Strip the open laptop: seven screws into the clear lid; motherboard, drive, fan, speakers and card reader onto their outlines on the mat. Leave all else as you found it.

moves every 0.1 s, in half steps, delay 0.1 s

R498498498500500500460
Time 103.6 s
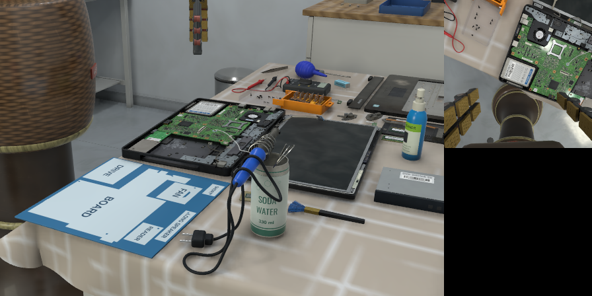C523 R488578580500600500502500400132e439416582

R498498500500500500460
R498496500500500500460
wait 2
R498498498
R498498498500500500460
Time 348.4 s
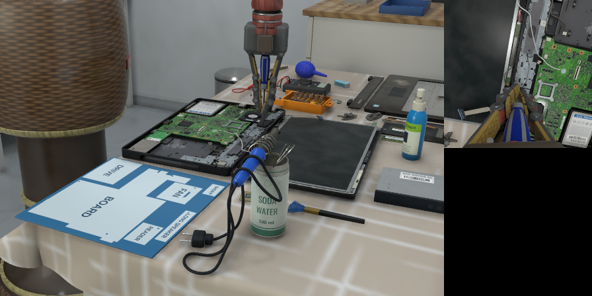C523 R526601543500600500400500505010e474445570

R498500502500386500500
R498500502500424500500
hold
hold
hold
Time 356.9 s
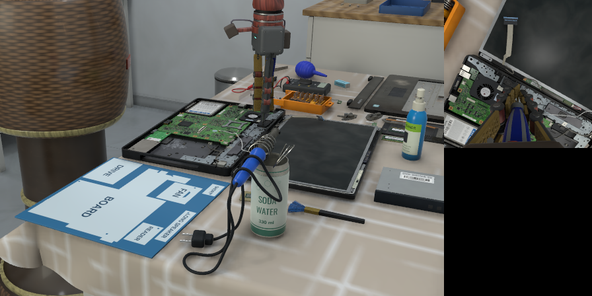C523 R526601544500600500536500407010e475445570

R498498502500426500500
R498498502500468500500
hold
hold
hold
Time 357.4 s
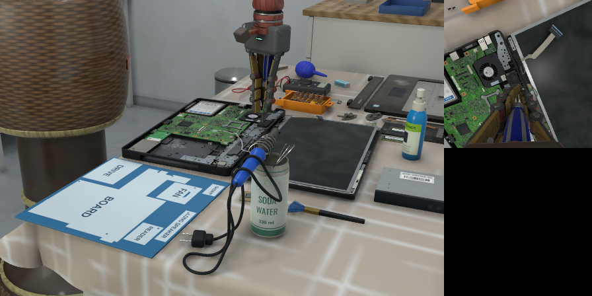C523 R526601544500600500573500431010e475445570

hold
hold
R501488516500526498500
R502478532500554498500
R503478550498580500500
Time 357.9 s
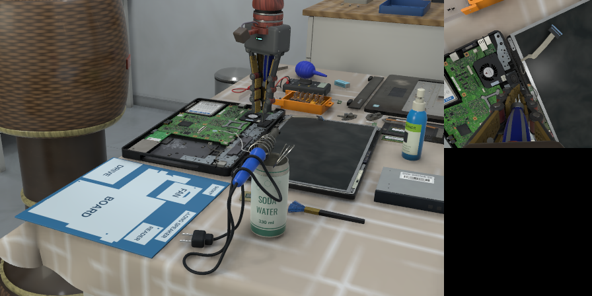C523 R526601545500600500569500427010e475444571

R505488562500594502500
R504496566500604500500
R505498562500604500500
R505496558500596500500
R503498550502584500500
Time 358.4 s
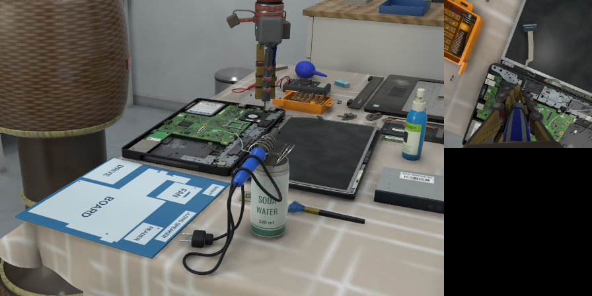C523 R528599561500600499487499401010e476441582

R502508534502558498500
R499516520502532498500
R498514508500514500500
hold
hold
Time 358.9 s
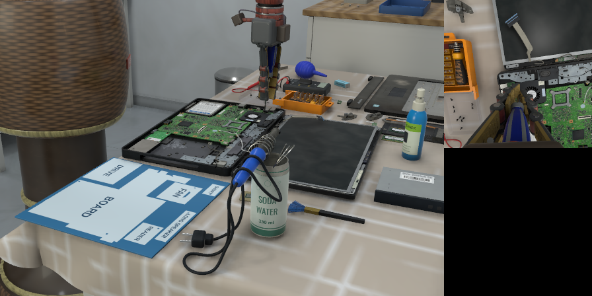C523 R529602567500600500452500412010e478442584

hold
R498498500
R500502500500508498500
R500502500500544498500
R498498500500584500500
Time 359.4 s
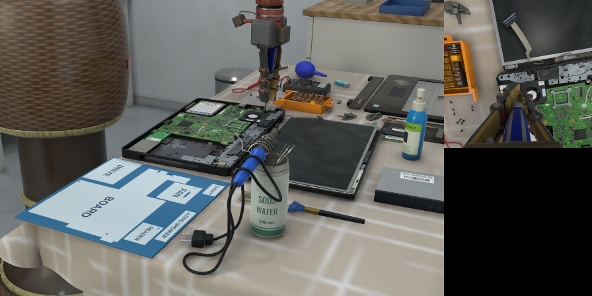C523 R529602567500600500448500415010e478443584

R496496500500606500500
R496496500500610500500
R496496502500612500500
R498496502500612500500
R496496502500612500500
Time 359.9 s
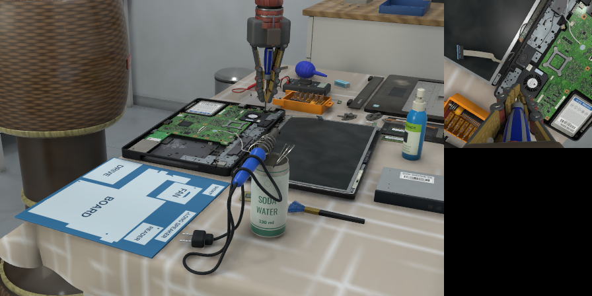C523 R529602567500600500400500500010e478443583

R496498502500604500500
R496498502498568500500
R498500502498528500500
R498502502
hold
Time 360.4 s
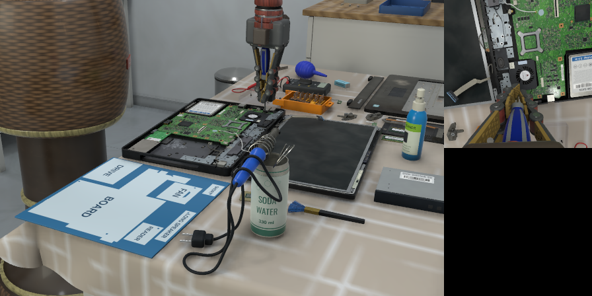C523 R529603567500600500412500548010e478443584

hold
hold
hold
R496500502
R496504502
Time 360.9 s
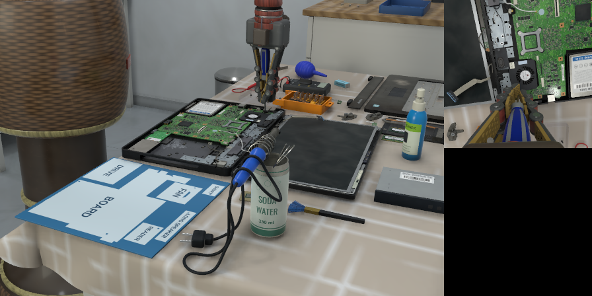C523 R529603567500600500412501548010e478443584

R494508502500492500500
R494510502500454500500
R494510502500418500500
R494510502500432502500
hold
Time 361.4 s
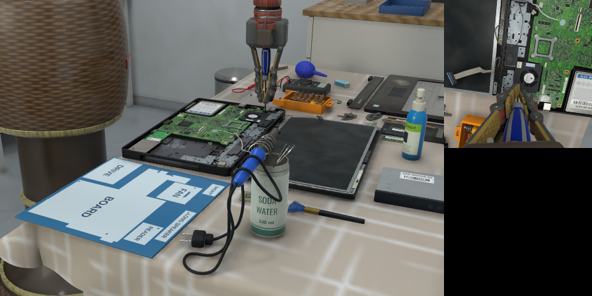C523 R529603567501600499401501511010e478443584

R494510502502494502500
hold
hold
hold
hold
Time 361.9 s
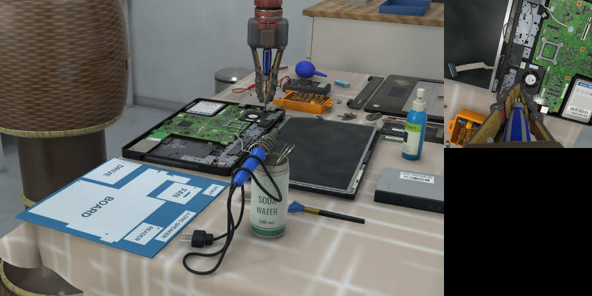C523 R529603567501600500400501509010e478444583

R494502502
R496494502500506502500
R496492502500546502500
R498492502500582500500
R498496502500568498500
